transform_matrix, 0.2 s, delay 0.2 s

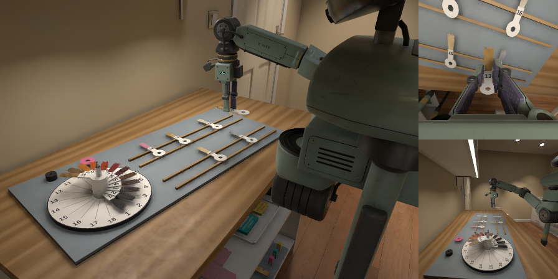R 585 -319 146, -7 -2 -100, 10 -99 1, 18. Base. Camera 120 564 518, 46 -76 -45, -85 -53 3
matrix: 0.992 0.103 -0.068 0.585 0.102 -0.995 -0.022 -0.319 -0.070 0.015 -0.997 0.146; gripper: 0.018
base: 0.000 0.000 0.000

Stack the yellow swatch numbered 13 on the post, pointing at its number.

matrix: 0.955 0.288 -0.067 0.619 0.287 -0.958 -0.025 -0.190 -0.071 0.004 -0.997 0.145; gripper: 0.017
